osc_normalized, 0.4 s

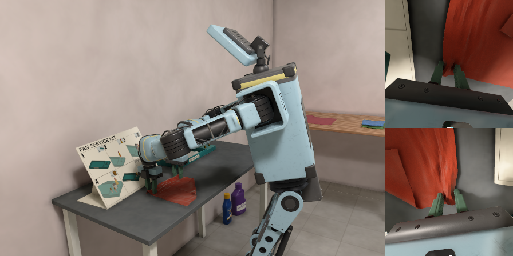R 463 25 13, -1 -1 -100, 97 -24 -1, 26. L 519 218 13, -2 1 -100, -97 23 2, 26. Base. Camera -130 1405 635, 33 -91 -24, -94 -33 -4

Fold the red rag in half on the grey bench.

[-0.068, 0.018, 0.001, 0.001, -0.004, 0.000, 0.81, -0.066, 0.019, 0.005, 0.000, -0.005, -0.001, 0.81, 0.000, 0.000, 0.000]
